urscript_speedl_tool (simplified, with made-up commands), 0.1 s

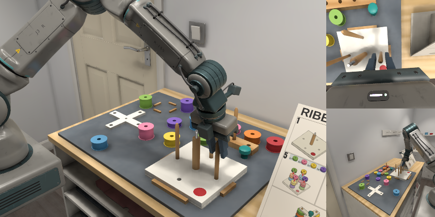R 132 475 730, 18 97 18, 71 0 -71, 25. Base. Camera 597, -1 43 90, 100 3 0

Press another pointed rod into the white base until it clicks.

speedl(in_tool([0.000, 0.000, 0.000, 0.00, 0.00, 0.00]), a=5)
rq_move(167)
set_base([0.000, 0.000, 0.00])
